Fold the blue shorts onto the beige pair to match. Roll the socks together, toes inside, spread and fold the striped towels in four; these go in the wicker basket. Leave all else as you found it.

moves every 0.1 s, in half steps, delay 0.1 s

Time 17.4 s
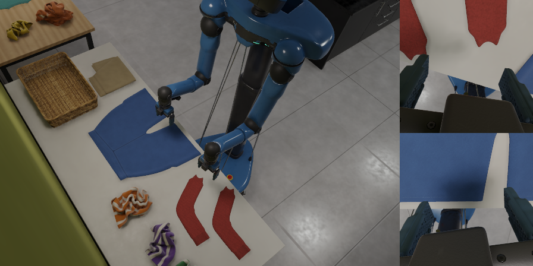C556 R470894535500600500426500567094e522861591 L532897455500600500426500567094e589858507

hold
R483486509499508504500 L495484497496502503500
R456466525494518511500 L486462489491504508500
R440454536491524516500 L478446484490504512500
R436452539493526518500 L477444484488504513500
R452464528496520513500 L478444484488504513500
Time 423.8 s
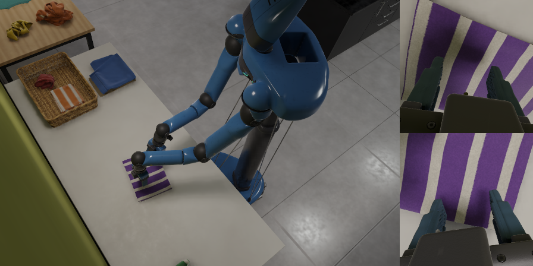C556 R455922483472593477425495566059e529864551 L443922451500600499442500581059e523859462

R532522477494532499500 L474522513502512500500
R530522476494530499500 L472522514502512500500
R528524476494530499500 L473526518502512500500
R522530475496526499500 L476532521500510500500
R513534475498518500500 L480538522500508500500
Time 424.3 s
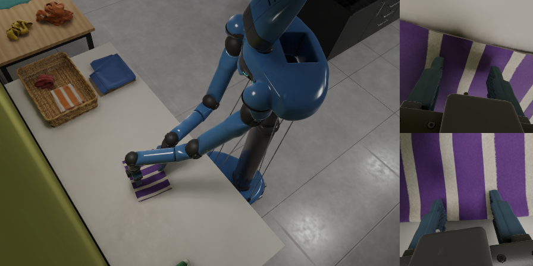C556 R463929476466592480449500586059e534865549 L435930455502600501451500587059e512851463

R507534484500510500500 L489536514
R504528497 L497530505500502500500
R502516500 L500516502
hold
R500508502500500498493 L504510499500500500493
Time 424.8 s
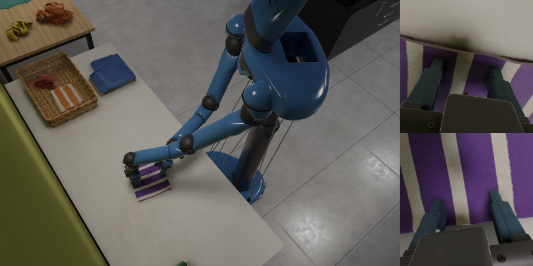C556 R464935474465592482455500589059e533863545 L433936458501600500454500589059e504843463

hold
hold
R500508502502498500504
hold
hold
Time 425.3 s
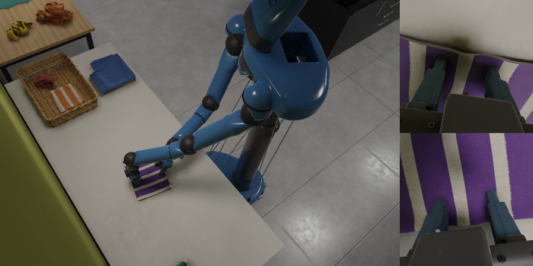C556 R464935474465592482454500589052e533863545 L433936458501600500454500589052e505844463

R500508502500500498492 L504510499502500498492
hold
hold
hold
hold
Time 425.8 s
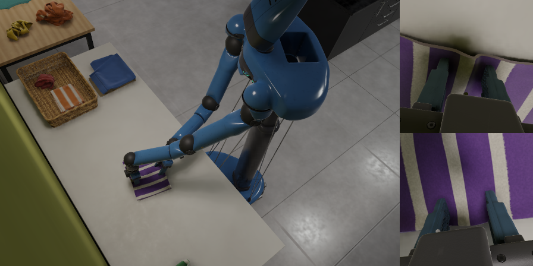C556 R464935474465592481454501589045e533863545 L433936458501600501454500589045e504844463

hold
R500508502502500500492 L504510499500500500491
hold
hold
hold
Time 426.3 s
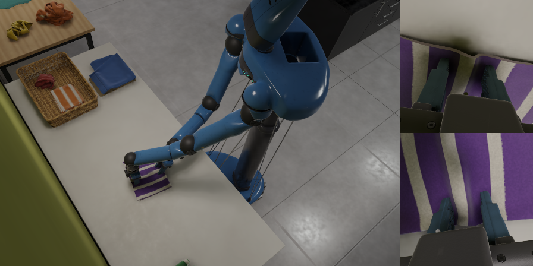C556 R464935474464592482455500589037e533863545 L433936458501600501454500589045e505845463

hold
hold
R500508502500500498492 L504510499500500498493
hold
hold
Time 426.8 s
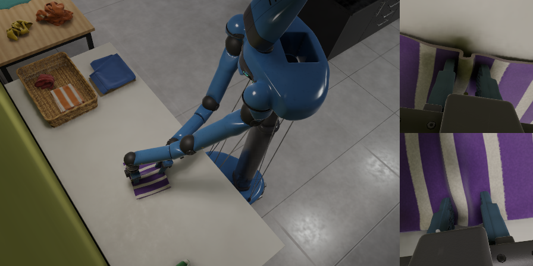C556 R464935474464592482455500589037e533864545 L433936458501600500454500589030e505844463

hold
R500508502502498498492 L504510499502500498490
L504510499502500498490
hold
R498508502502500500492 L504510497500498500493
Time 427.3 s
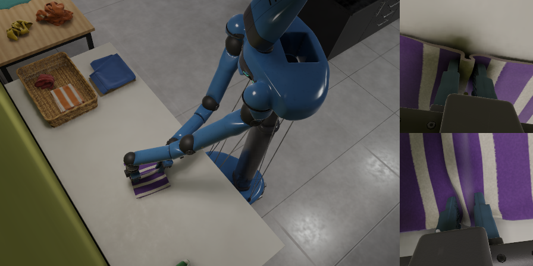C556 R464935474465592481454500589022e533863545 L433936458501600501455500589022e504844463

hold
R500510502500500500492 L504510497500500498492
hold
R500510502502500498495 L504510499500500498494
R500510502502500498495 L504510499500500500494
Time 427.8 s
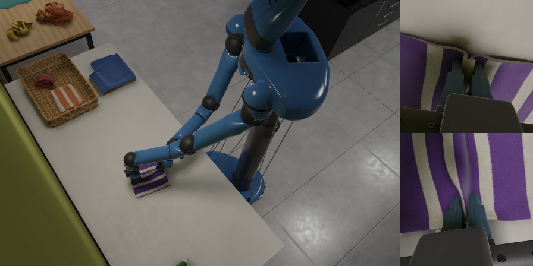C556 R464935474464591482454500589010e533864545 L433936458501600501454500589012e504844463

R500510502502500498495 L504510497500500500494
L504510497500500498494
L504510497500500498495
hold
hold
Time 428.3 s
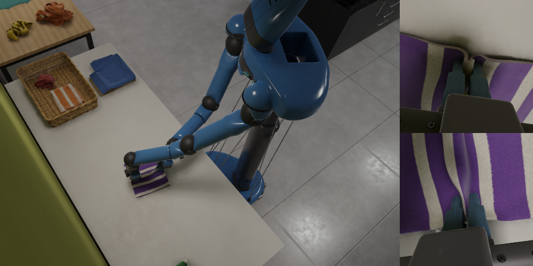C556 R464935474465592482455500589010e533863545 L433936458501600501454500589011e505844464

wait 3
R499496506500492500500 L505496495502494500500
R496478511502484500500 L507480493502486500500
R491456516502478500500 L508458490502478500500
R490438520502474502500 L511438492502472502500
R490436522505472505500 L513436495505472503500
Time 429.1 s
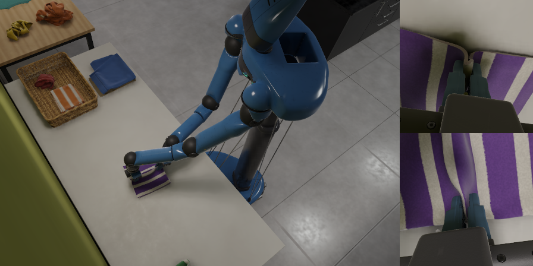C556 R463930475467592480446499584010e534865548 L434931457501600502446499584010e510850463

R490440522507470507500 L514440499507472505500
R489450525507470507500 L515448501509470506500
R487456527508472509500 L515454505510472508500
R485456527508474511500 L514456508512472508500
R485456527510474510500 L514456509512472508500
